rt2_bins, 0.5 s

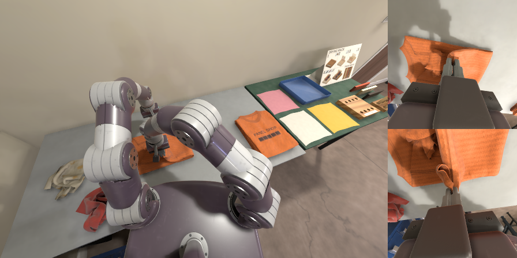R 305 165 942, 0 -1 -100, 35 -94 1, 4. L 524 244 946, 8 2 -100, 34 -94 1, 7. Base. Head 0 54. Camera 15 1 1566, 58 0 -81, 0 -100 0

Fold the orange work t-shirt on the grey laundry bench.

0 117 160 97 128 128 128 255 116 161 97 124 141 128 237 128 128 128 128 128
